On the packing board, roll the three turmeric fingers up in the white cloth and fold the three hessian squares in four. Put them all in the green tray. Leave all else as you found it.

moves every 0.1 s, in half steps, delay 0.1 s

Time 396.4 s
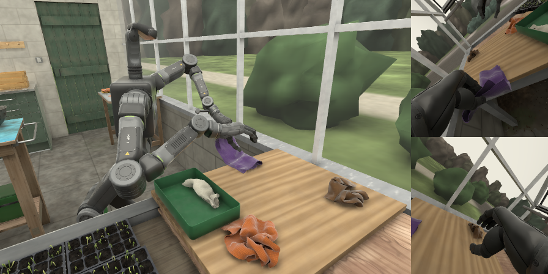C521 R538598479556582514580442519050t515514624i521579625m504579626r488580622l473581609e439596415 L524624571515597483435523573000t515462626i522448626m503449627r487453622l472451610e475529648

L494480511512500510500e493466487
L498482502512500512500e500468480
L503486495512500512500e508468468
L508488490512500512500e513470461
L511492484512500512500e517470452
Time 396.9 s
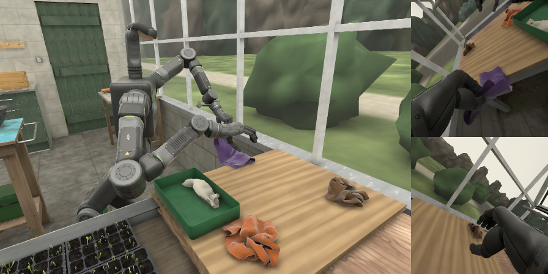C521 R538598479556582514580443519050t515514624i521579625m504579626r488580622l473581609e439596415 L524620572505600494434507574000t515462626i522448626m503450627r487453622l472451610e476521642

L512492479512500510500e519470443
L514494479514500509500e519474443
L516492479514500511500e518490458
L516494477512500512500e520514478
L515498475512500512500e525534491
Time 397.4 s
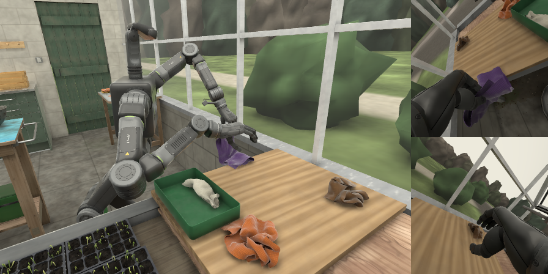C521 R538598479556582514580442519050t515514624i521579625m504579626r488580622l473581609e439596414 L528618566495600507434491574000t515462626i522448626m503450626r487453622l472451610e481517630

L517500474512500512500e527538491
L517504474512500512500e529540482
L517506472512500510500e527538481
L517506472510500510500e527536472
L517508474510500510500e526536468
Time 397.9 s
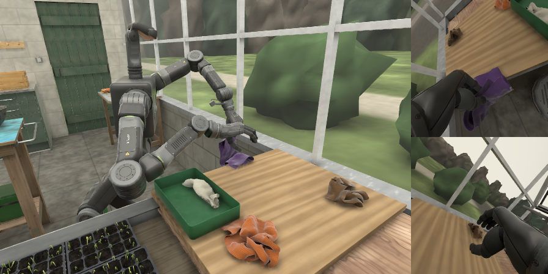C521 R539598479556582514580443519050t515514624i521579625m504579626r488580622l473581609e439596415 L533620559483597518436475573000t515462626i522448626m503450626r487453622l472451610e489528625

L517510474512500510500e525534462
L517508474512500508500e525536460
L517508474512500508500e523538461
L514508477510500508500e520538466
L509506484507500507500e513530473
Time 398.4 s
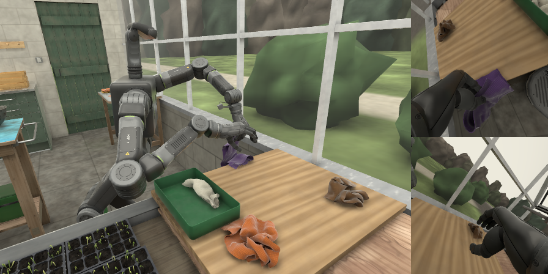C521 R539598479556582514580443519050t515514624i521579625m504579626r488580622l473581609e439596415 L538622552475592529439462569000t515462626i522448626m503450626r487453622l472451610e495538615

L504502491e509518482
hold
L498498500500500500500
hold
hold
hold
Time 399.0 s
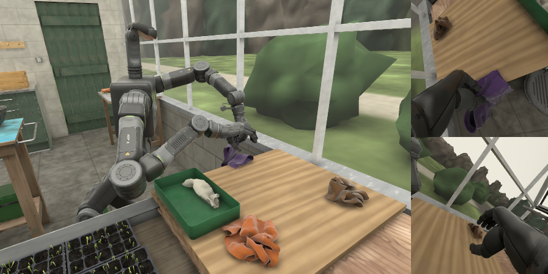C521 R539598479556582514580443519050t515514624i521579625m504579626r488580622l473581609e439596415 L538623550473591530439459568000t515462626i522448626m503450626r487453622l472451610e496540613

hold
L499498504
L497498507500498500500 B500501498
L497498507 B501501496
L498496509500498500500 B501502494
L496498511500498500500 B501502492
L494498511500496500500 B501503491
